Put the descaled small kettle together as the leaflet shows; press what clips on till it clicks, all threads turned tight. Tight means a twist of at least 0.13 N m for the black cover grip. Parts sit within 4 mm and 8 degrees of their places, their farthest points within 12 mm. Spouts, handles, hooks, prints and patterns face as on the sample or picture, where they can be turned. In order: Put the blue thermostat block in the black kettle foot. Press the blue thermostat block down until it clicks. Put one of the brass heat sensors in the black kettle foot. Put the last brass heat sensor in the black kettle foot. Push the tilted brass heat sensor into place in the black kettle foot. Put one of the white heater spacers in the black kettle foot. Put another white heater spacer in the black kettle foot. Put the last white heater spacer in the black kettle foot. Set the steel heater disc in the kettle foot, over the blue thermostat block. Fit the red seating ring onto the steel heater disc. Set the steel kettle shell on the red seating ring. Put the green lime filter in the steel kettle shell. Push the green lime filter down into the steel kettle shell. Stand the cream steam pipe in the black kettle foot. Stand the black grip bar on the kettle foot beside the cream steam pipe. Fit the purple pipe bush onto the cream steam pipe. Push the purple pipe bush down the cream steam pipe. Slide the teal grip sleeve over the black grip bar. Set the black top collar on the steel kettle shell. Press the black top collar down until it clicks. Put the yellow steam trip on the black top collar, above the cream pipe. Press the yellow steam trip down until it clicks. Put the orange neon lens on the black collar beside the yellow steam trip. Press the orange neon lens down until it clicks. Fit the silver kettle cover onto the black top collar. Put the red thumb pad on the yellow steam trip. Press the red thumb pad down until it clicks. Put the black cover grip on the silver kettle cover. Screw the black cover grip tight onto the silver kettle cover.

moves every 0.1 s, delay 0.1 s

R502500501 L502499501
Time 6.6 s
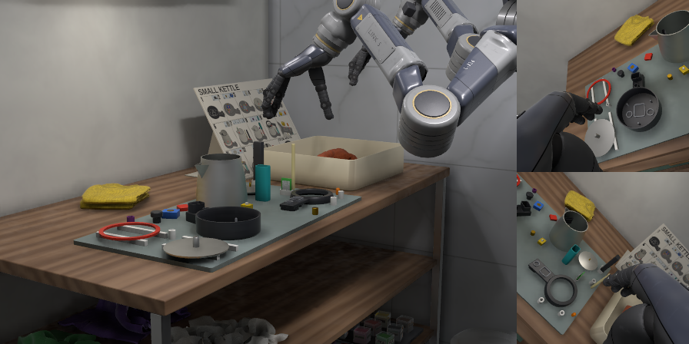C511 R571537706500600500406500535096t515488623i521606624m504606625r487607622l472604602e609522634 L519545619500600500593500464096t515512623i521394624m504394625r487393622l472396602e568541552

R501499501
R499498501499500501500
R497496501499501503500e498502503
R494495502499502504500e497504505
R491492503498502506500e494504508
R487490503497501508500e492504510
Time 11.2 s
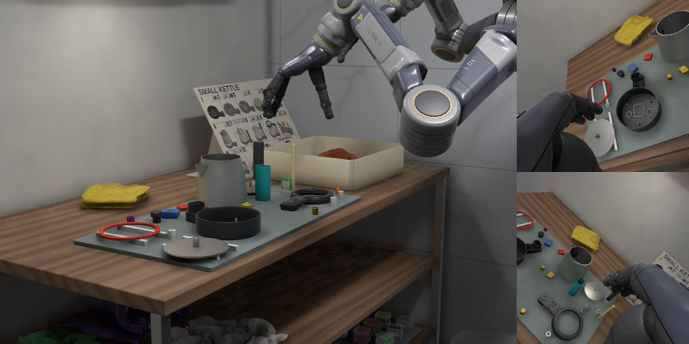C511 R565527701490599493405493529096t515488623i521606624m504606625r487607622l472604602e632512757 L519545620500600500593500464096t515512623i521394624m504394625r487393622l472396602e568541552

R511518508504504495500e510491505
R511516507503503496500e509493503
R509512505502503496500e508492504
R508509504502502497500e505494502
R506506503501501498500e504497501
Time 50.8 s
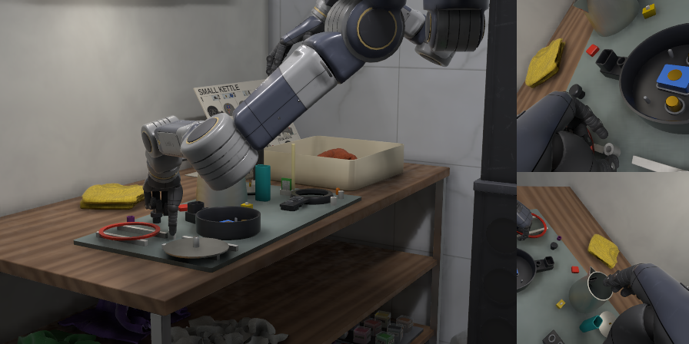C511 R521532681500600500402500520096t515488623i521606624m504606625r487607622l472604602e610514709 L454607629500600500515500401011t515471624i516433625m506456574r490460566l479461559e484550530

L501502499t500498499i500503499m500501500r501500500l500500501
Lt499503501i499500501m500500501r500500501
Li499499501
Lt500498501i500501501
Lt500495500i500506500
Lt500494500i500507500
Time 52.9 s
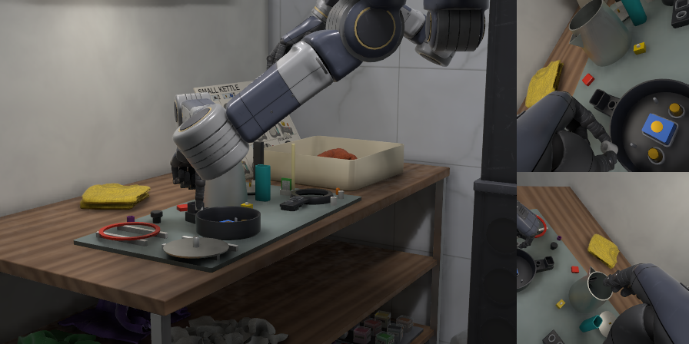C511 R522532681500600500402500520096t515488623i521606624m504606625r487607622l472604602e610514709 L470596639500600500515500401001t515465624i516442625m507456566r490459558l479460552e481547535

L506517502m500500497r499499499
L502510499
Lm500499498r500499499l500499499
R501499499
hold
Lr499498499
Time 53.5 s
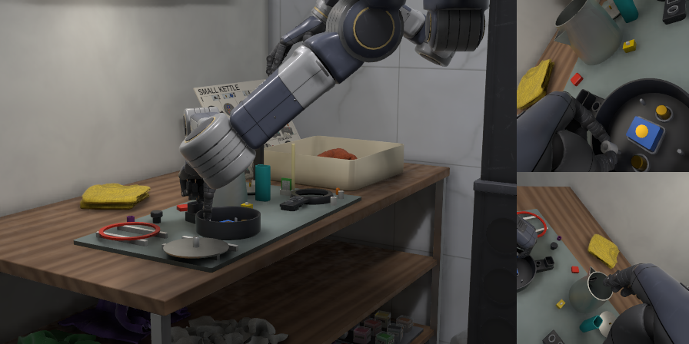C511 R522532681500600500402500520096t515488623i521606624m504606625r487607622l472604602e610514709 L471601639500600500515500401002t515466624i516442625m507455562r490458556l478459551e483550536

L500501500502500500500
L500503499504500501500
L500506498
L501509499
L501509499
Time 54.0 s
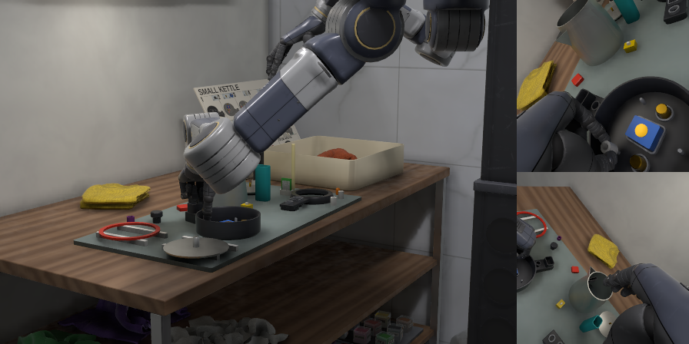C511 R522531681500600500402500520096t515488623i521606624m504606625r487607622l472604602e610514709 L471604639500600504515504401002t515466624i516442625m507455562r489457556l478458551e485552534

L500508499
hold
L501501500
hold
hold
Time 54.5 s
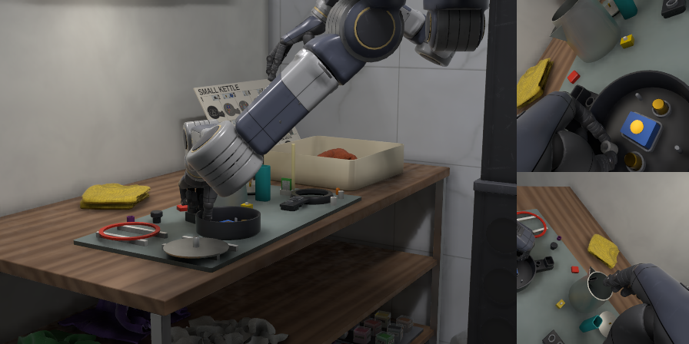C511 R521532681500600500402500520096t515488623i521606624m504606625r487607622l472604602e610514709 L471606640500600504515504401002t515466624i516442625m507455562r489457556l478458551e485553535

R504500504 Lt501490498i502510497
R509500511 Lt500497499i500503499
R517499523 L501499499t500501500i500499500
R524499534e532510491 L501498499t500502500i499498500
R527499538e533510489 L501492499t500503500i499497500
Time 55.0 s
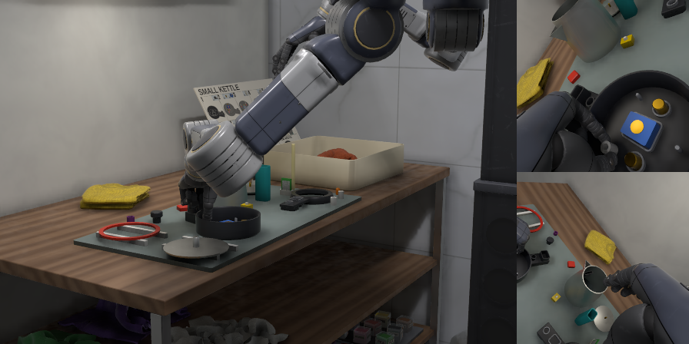C511 R528532691500600500402500520096t515488623i521606624m504606625r487607622l472604602e619518707 L471606639500600504515504401005t515468624i516440626m507455562r489457556l478458551e485553535

R526499536500499500500e527510489 L502483500t500504500i499496500
R519499527 L505472504500501499500t500506500i499493500m500501505r500502504l500501504e489487504
R512499517 L510466508499502498500t500504500i500495500m500501504r500501503l500501503e486484509
R505500508 L522478518499505497500m500501508r500502506l501502506e488490519
L535495527499507496500m500500505l501500503e493497529
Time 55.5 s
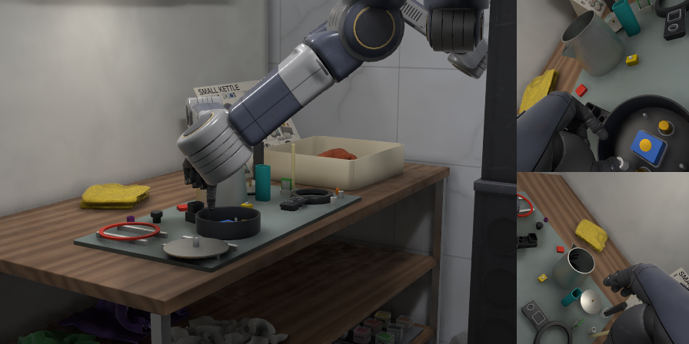C511 R537532704500600500402500519096t515488623i521606624m504606625r487607622l472604602e628521703 L476594644502600503511503401013t515473624i515433626m507456567r490458560l478460555e480548539

L540502531499508495500m500500504r500500504l500500503e496499534
R501499498 L540503532499508494500m500500502r500500502l500500502e498499536
L539504532499508494500m499500502r500500502e500499538
L539503532500508495500m499500502r500500502e503499538
L540503531500508495500m500500502r500500502l501500501e506498538
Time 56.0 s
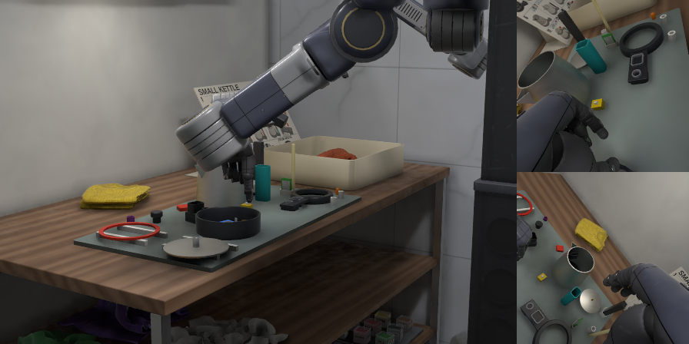C511 R537532704500600500402500519096t515488623i521606624m504606625r487607622l472604602e628521703 L498596662513599499496500400014t515474624i515433626m506456572r490459564l478460558e480547559

L540503531500508495500m500500502e508497539
L539504531499508495500r500501501
L539504531499508494500l500501501
L539503531500508494500
L539503531500508495500
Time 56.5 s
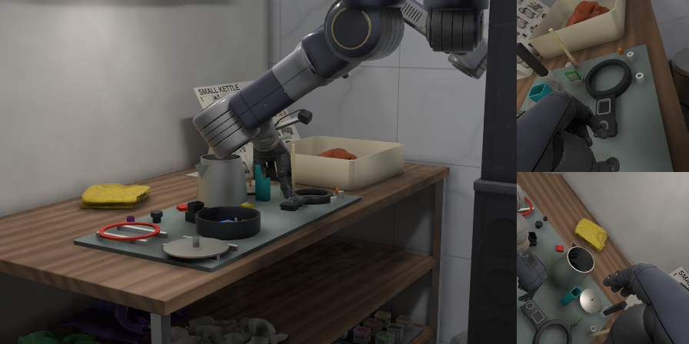C511 R537532704500600500402500519096t515488623i521606624m504606625r487607622l472604602e628521703 L520598680523597494480499402014t515474624i515433626m506457574r490460566l478461560e487545581

L539503531500508495500e524492542
L539503531500508494500
L538503531500507495500
L535504528499507496500
L525506519500505497500
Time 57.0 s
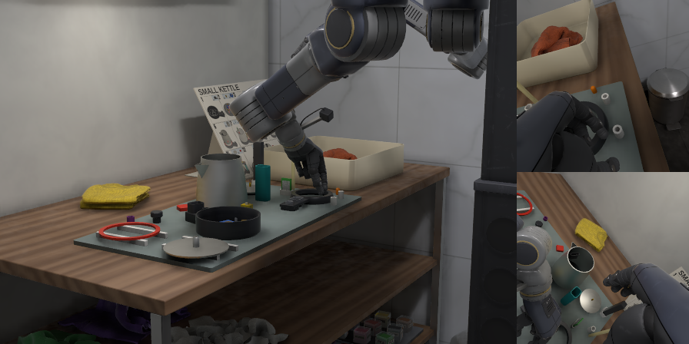C511 R537532704500600500402500519096t515488623i521606624m504606625r487607622l472604602e628521703 L542600697530594488465499406014t515474624i515433626m506457574r490460566l478461560e505541603

L514507509500502498500
L504505502
hold
hold
L500499498
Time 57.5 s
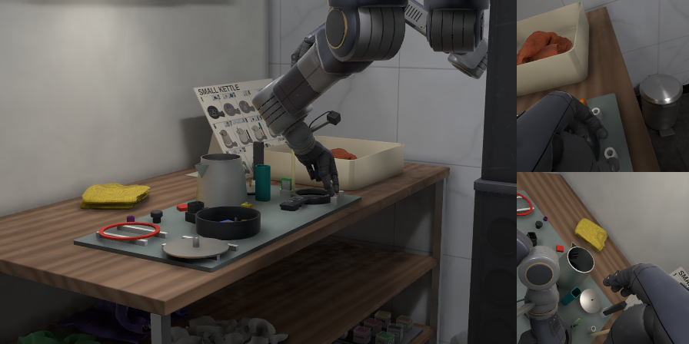C511 R537532704500600500402500519096t515488623i521606624m504606625r487607622l472604602e628521703 L545602700532594487464500407014t515474624i515433626m506457574r490460566l478461560e510540607

hold
R501499499
R501499499
R501499499 L499499497
R501499499
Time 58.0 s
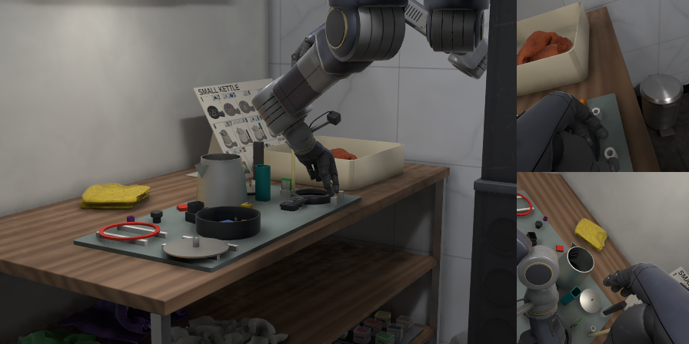C511 R537532704500600500402500519096t515488623i521606624m504606625r487607622l472604602e628521703 L545602700532594487464500407014t515474624i515433626m506457574r490460566l478461560e510540607

hold
hold
L501504499
L500508499
L500510498
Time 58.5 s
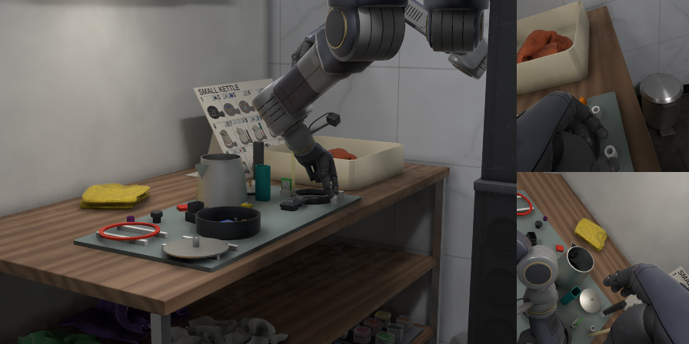C511 R537532705500600500402500519096t515488623i521606624m504606625r487607622l472604602e629521703 L545604700532594487464500407014t515474624i515433626m506457574r490460566l478461560e511540607

L500510498501500500500
L500506498
hold
hold
Lt500496500i500505500
Lt500495500i500506500
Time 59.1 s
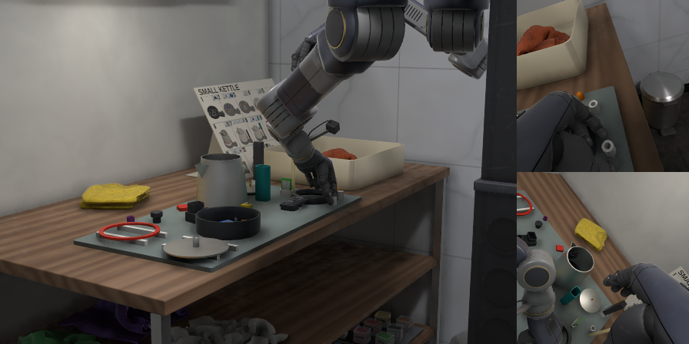C511 R537532705500600500402500519096t515488623i521606624m504606625r487607622l472604602e629521703 L545607700532594488464500407012t515473624i515434626m506457574r490460566l478461560e513541608

Lt500495500i500507500
L501499498t500496500i500507500
Lt500496500i501507500
Lt500496500i501507499
Lt500496499i501506498l501500499
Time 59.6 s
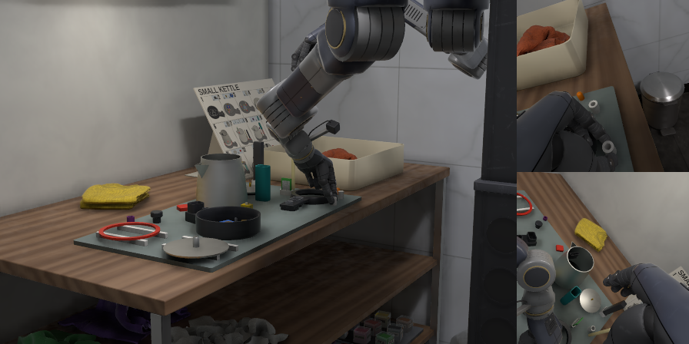C511 R537532705500600500402500519096t515488623i521606624m504606625r487607622l472604602e629521703 L545607700532594488464500407003t515468625i516442627m506457574r490460566l478461560e513541608

Lt501491497i502510496m500500497r500500497l501499498
L500498498t501486495i502513495l501500497
L498493496t502486495m500500497r500500497l501500497
L494487492500501500500t502486495i502513495m500500497r500500497l501500497
L484487479500503500500t502486496m500500497r500500497e473502484
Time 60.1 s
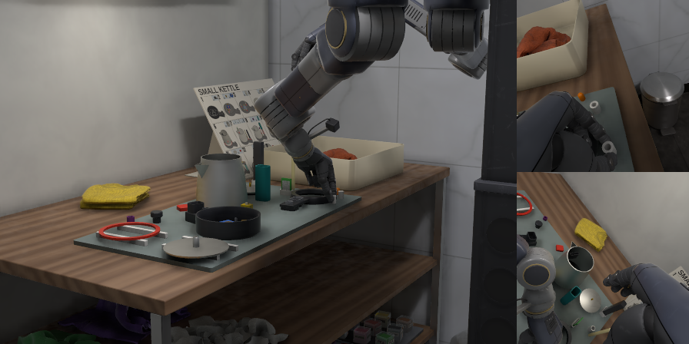C511 R537532705500600500402500519096t515488623i521606624m504606625r487607622l472604602e629521703 L544605699532594487463500407002t515467624i516444626m506456571r490460562l479461556e510542606

L474488467500505500500t502487496m500500497r500500497l500500498
L469490461500507499500m500500497r500499497l500500498
L468489460500507499500
L468489459500507500500m500500497r500499497l500499498
L468490459500507500500e477503469
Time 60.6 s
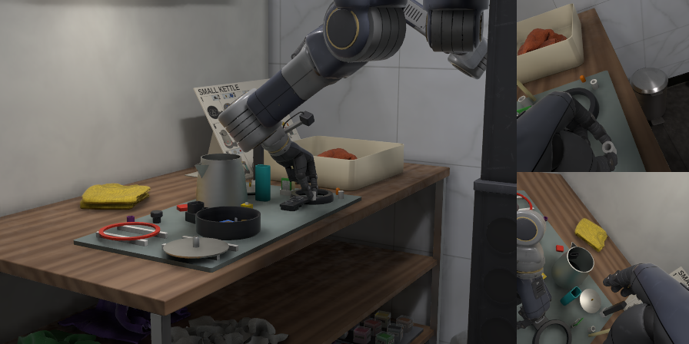C511 R537532704500600500402500519096t515488623i521606624m504606625r487607622l472604602e629521703 L527599679530594485453501412002t515467624i516444626m506456566r490459558l479460553e493546588

R501499499 L468490460499507500500m500500497r500499498
L468489459499507500500m500499498l500499499
L468489459500508500500
L467490459500508500500m500499499r500499499l500499499e486498473
L467490460499507500500
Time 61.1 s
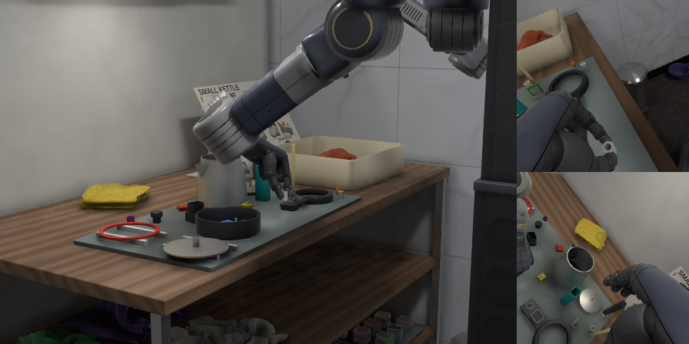C511 R537531705500600500402500519096t515488623i521606624m504606625r487607622l472604602e629521703 L509594657528594481442501419003t515467624i516444626m506455563r490458556l478459551e483547571

L467490460499507500500
L468491460500507499500
L469495461500507499500e492495478
L473509466499506500500
L479523474499505500500
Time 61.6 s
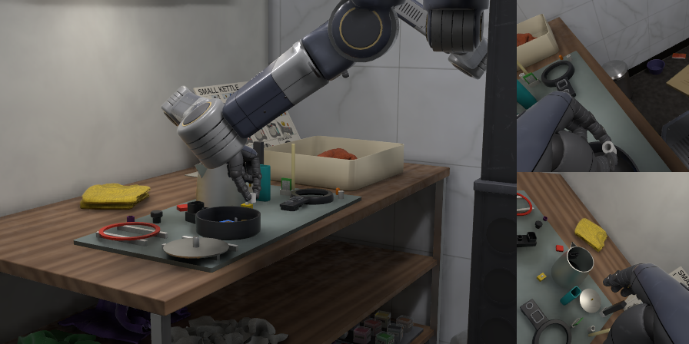C511 R537531705500600500402500519096t515488623i521606624m504606625r487607622l472604602e629521703 L492592637526594477432501426003t515467624i516444626m506455563r490458556l478459551e479546557

L489526485
L497520494
L500510499
hold
hold
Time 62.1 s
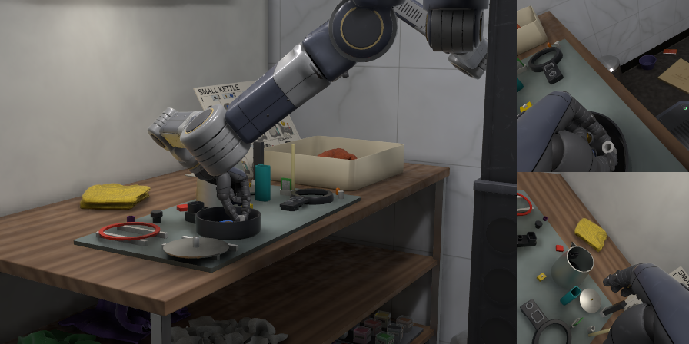C511 R537531705500600500402500519096t515488623i521606624m504606625r487607622l472604602e629521703 L489601633525594476431500428003t515467624i516444626m506455563r490458556l478459551e481549557

hold
L501502499
L502506499501500500500
L502508499
L501508499
L500507499
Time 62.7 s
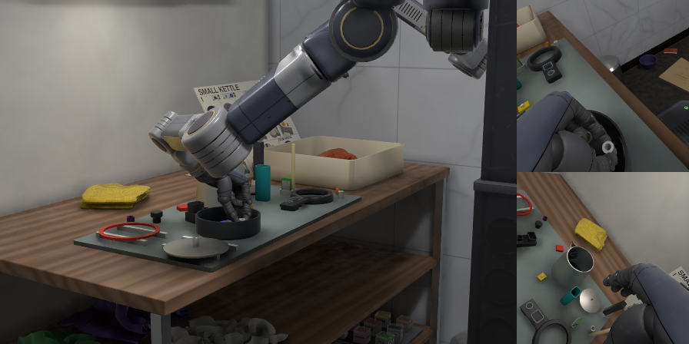C511 R537531705500600500402500519096t515488623i521606624m504606625r487607622l472604602e629521703 L490604633525594477431501428003t515467624i516444626m506455563r490458556l478459551e482550557

L500506499t503486496r499499500
L500504499
hold
hold
hold
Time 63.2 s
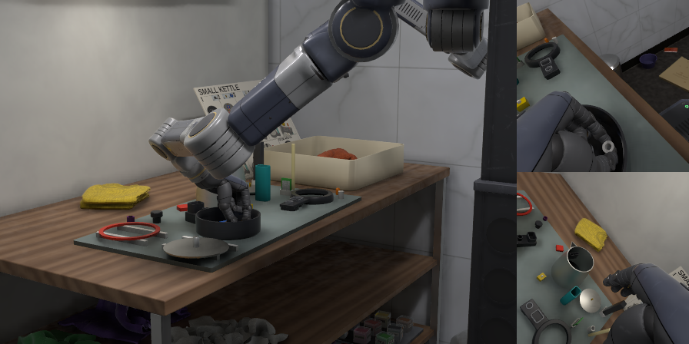C511 R537531705500600500402500519096t515488623i521606624m504606625r487607622l472604602e629521703 L490606634525594477431501428003t516467624i516443626m506455563r489457556l478459551e482550558

Lt501493498i501507498
Lt499500500i500501500
Lt500502500i500499500
Lt500503500i500498500
Lt501503500i500496500
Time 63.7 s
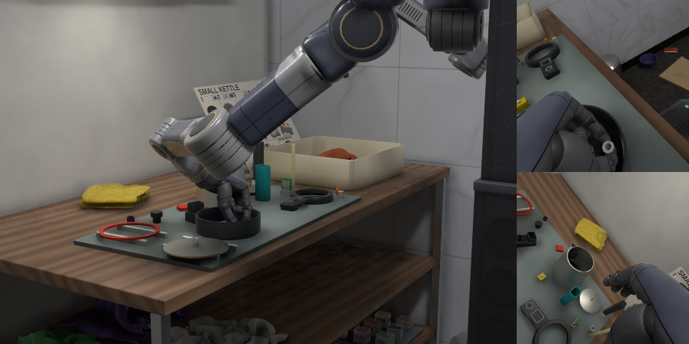C511 R537531705500600500402500519096t515488623i521606624m504606625r487607622l472604602e629521703 L490606633525594477431501428006t515469624i516442626m506455563r489457556l478459551e482550558

Lt500507500i499490499m500500502r500501502l500501501
Lt500507500i499489499m500502506r500500504l501503503
Lt499505500m500501504r500502506l501502505
Lm500502505r500501503
Lm500502504r501502504
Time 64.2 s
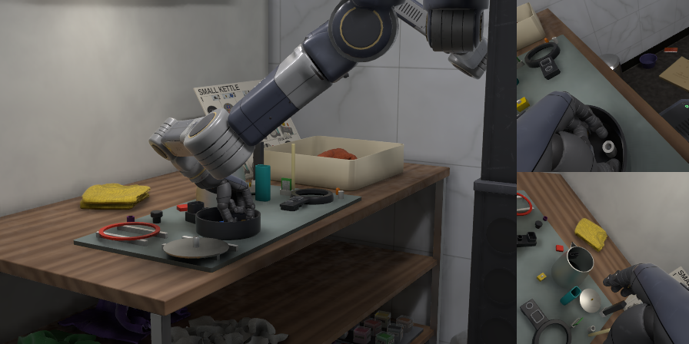C511 R537531705500600500402500519096t515488623i521606624m504606625r487607622l472604602e629521703 L490606633525594477431501428018t515477624i515430625m506456568r490459561l478461555e482550558

Lm500501504r501502503l500499503
Lr500501503
L501494499m500499502r500500502l500500502
L500486499
L502477502500498500500m500499502l501500501e493492498
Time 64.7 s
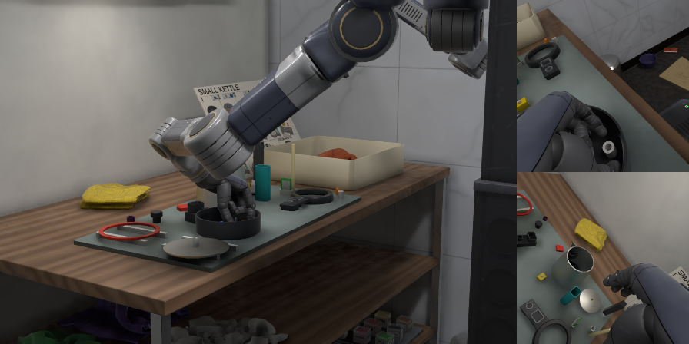C511 R537531705500600500402500519096t515488623i521606624m504606625r487607622l472604602e629521703 L490605634525594477431501428019t515477624i515429625m506457573r490460565l478461558e482550557

L508467509500495500500r500500501l501500501
L516471520500491500500
L526488532500486500500
L532501540500482500500e507506514
L533504542500480500500
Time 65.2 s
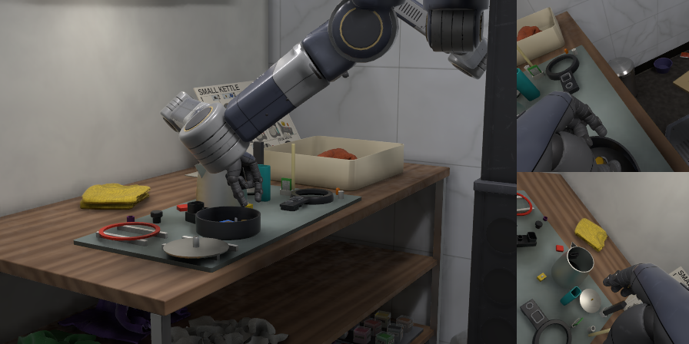C511 R537531704500600500402500519096t515488623i521606624m504606625r487607622l472604602e629521703 L498594645529594481444500417019t515477624i515429625m506457574r490460566l479461559e482549560

L532504542500480500500
L533503542501480500500
L533504542501480500500e509502522
L533504541501480500500e509499526
L533504542500481500500e511498529
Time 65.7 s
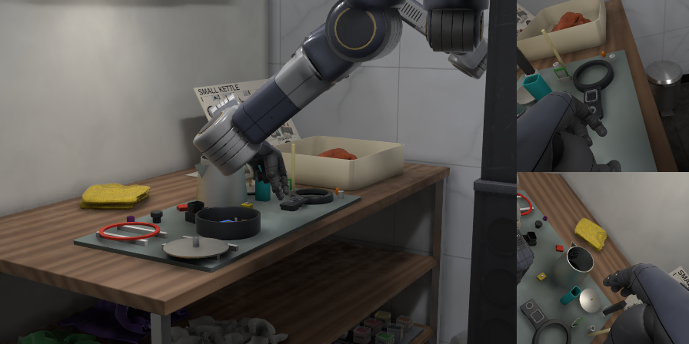C511 R537531705500600500402500519096t515488623i521606624m504606625r487607622l472604602e629521703 L516596669534594492478500402019t515477624i515429625m506457574r490460566l479461559e487551572

L533504542500481501500e514497533
L533504542501480501500e517495535
L533503542501480501500
L533503542501480501500
L533504542501480500500
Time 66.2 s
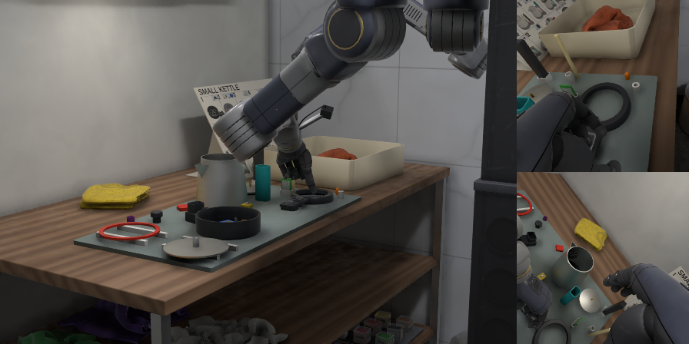C511 R537531705500600500402500519096t515488623i521606624m504606625r487607622l472604602e629521703 L534598693534594504514499401019t515477624i515429625m506457574r490460566l479461559e498548592

L532504541500480500500
L531504541500480501500e546483542
L527505533501484501500e544483536
L517507520501490501500
L507506509501494501500
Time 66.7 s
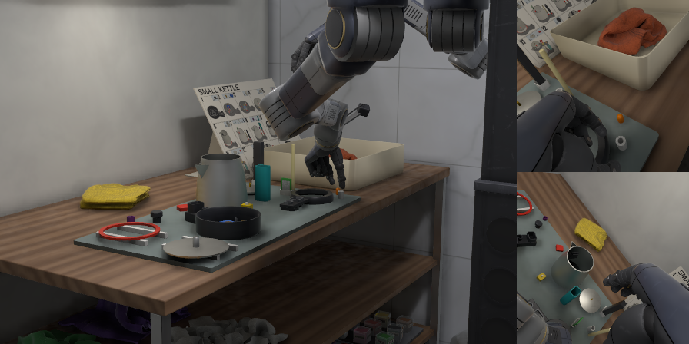C511 R537532705500600500402500519096t515488623i521606624m504606625r487607622l472604602e628521703 L551601714531594515545499410019t515477624i515429625m506457574r490460566l479461559e519541610

L502503502
hold
hold
hold
L500504499t500496500i500504500
